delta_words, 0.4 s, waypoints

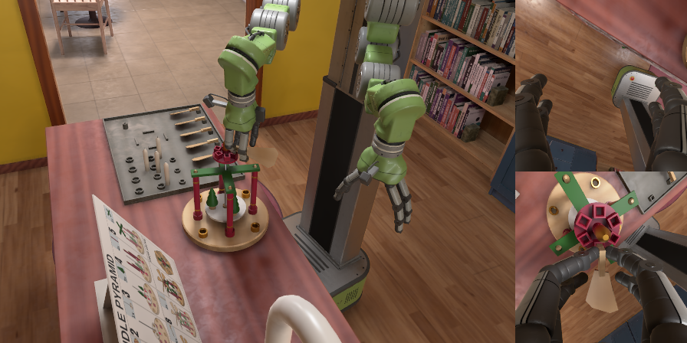R -11 617 896, 2 98 19, 29 -19 94, 3, tips 19 -8 146, 18 11 148, -18 26 147, -18 -26 147. L 275 642 725, 0 100 -1, -76 0 64, 126, tips 18 74 147, 18 -74 147, -18 -74 147, -18 74 147. Base. Camera 879, 3 61 79, 100 -4 0

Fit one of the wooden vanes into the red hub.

R down 6 near 1 tipaway 0 close 3t499500501i500494496m500500500r500500500 L left 1 down 1 near 1 tipaway 0 B500500500
